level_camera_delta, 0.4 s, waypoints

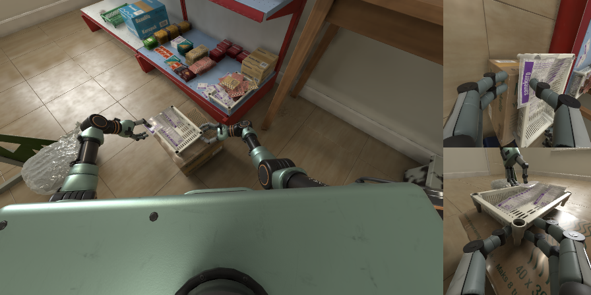R -104 688 403, -96 28 3, 0 -8 100, 26, tips 0 -16 146, 12 36 147, -12 18 146. L -403 678 424, 39 82 42, 56 -57 60, 36, tips 0 29 146, 12 -24 147, -12 -24 147. Camera 904, 0 90 43, 100 0 0

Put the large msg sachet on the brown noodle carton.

R500500500500500500486t500508497i500496500m500495498 L504496503500500500493t500501500i500508500m500508500
